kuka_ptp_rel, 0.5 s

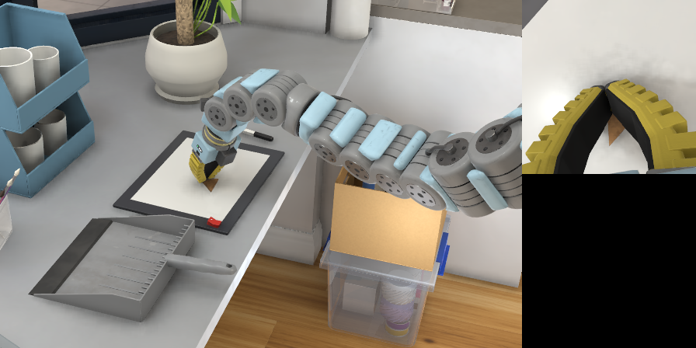R joints -22 17 27 10 24 -26 16, 808 -234 853, 35 -23 -91, -55 -84 0, 0. Torso joints 254. Camera 238 1184 1826, 25 -81 -54, -95 -31 2

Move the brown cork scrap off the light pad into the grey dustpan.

PTP_REL {A1 0.14, A2 0.09, A3 -0.21, A4 -0.19, A5 -0.35, A6 0.22, A7 -0.21}
GRIP(0.2)
